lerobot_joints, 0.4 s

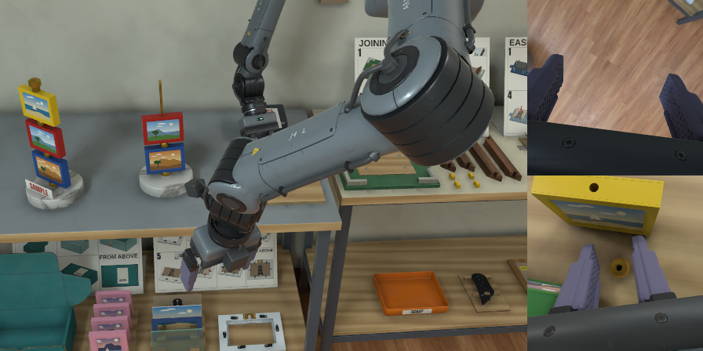R joints 52 36 -132 62 -15 36 -172, 273 -254 56, -33 55 -76, 86 51 0, 33. L joints -21 83 -27 117 -31 -14 -130, 287 374 243, 22 -27 -94, -78 -62 0, 94. Torso joints 713. Base. Camera 140 1102 953, 8 -82 -57, -99 -13 4
{"right_j1.pos": 52.0, "right_j2.pos": 35.7, "right_j3.pos": -132.3, "right_j4.pos": 62.0, "right_j5.pos": -15.1, "right_j6.pos": 36.0, "right_j7.pos": -172.0, "right_grip.pos": 36, "left_j1.pos": -21.1, "left_j2.pos": 82.6, "left_j3.pos": -26.7, "left_j4.pos": 116.6, "left_j5.pos": -30.6, "left_j6.pos": -13.8, "left_j7.pos": -130.5, "left_grip.pos": 100, "t1.pos": 712.7, "forward.pos": 0.0, "left.pos": 0.0, "turn_left.pos": 0.0}

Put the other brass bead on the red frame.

{"right_j1.pos": 47.6, "right_j2.pos": 31.7, "right_j3.pos": -131.7, "right_j4.pos": 53.4, "right_j5.pos": -13.3, "right_j6.pos": 39.2, "right_j7.pos": -171.7, "right_grip.pos": 36, "left_j1.pos": -21.1, "left_j2.pos": 82.5, "left_j3.pos": -26.7, "left_j4.pos": 116.6, "left_j5.pos": -30.6, "left_j6.pos": -13.8, "left_j7.pos": -130.5, "left_grip.pos": 100, "t1.pos": 712.7, "forward.pos": 0.0, "left.pos": 0.1, "turn_left.pos": 0.0}
